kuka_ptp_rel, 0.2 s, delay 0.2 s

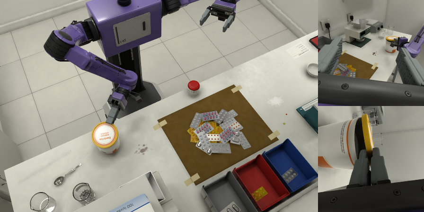R joints 135 26 32 127 8 125 9, 516 -296 129, 65 -73 -20, 14 -15 98, 9. L joints 140 101 73 124 -18 -54 149, 427 248 374, 51 -86 -7, -86 -50 -14, 94. Torso joints 723. Camera 1092 -360 1181, -45 24 -86, 47 88 0

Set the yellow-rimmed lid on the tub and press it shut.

R: PTP_REL {A1 0.16, A2 0.16, A3 -0.01, A4 -0.01, A5 0.05, A6 -0.13, A7 -0.14}
R: GRIP(13.7)
L: PTP_REL {A1 -0.01, A2 -0.06, A3 -0.01, A4 0.00, A5 -0.03, A6 0.06, A7 0.00}
